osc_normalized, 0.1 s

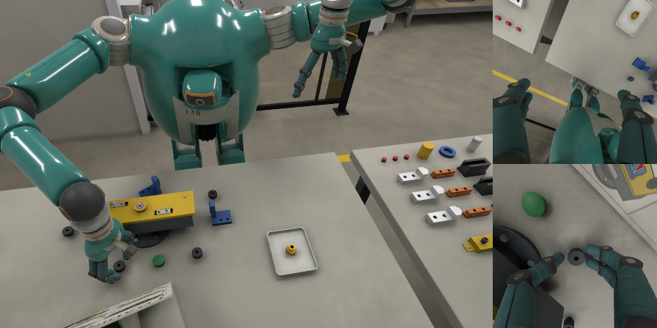R 541 -258 870, -1 1 -100, 83 -56 -1, 32, tips 0 -25 145, 12 24 146, -12 24 146. L 300 270 1152, 1 0 -100, 42 -91 1, 126, tips 0 75 145, 12 -74 147, -12 -74 147. Base. Camera 939 -50 1548, -69 15 -70, 20 98 2

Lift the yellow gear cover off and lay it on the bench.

[0.000, 0.000, 0.043, 0.000, 0.000, 0.000, 0.49, 0.000, 0.000, 0.000, 0.000, 0.000, 0.000, 0.000, 0.000, 0.000, 0.000, 0.000, 0.000, 0.000, 0.000, 0.000, -1.00, 0.000, 0.000, 0.000, 0.000, 0.000, 0.000, 0.000, 0.000, 0.000, 0.000, 0.000, 0.000]
